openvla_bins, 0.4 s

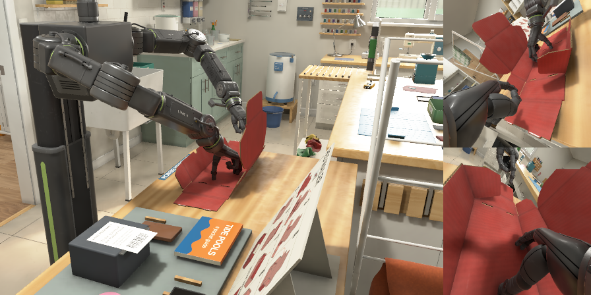R 13 83 1293, -1 94 35, 84 -19 52, 70, tips 12 -4 104, 19 79 105, 4 80 104, -8 33 55, -18 33 49. L 70 -42 1531, 9 99 14, -46 -9 88, 0, tips 27 -66 79, 24 -92 102, 5 -34 53, -8 -32 50, -19 -32 46. Base. Camera 535, 2 -94 -34

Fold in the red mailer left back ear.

128 128 128 128 128 128 216 128 128 128 128 128 128 128 128 128 128 128 128 128 128 128 172 159 117 109 111 110 0 128 128 128 128 128 128 128 128 128 128 128 128 128 128 128 128 128 128
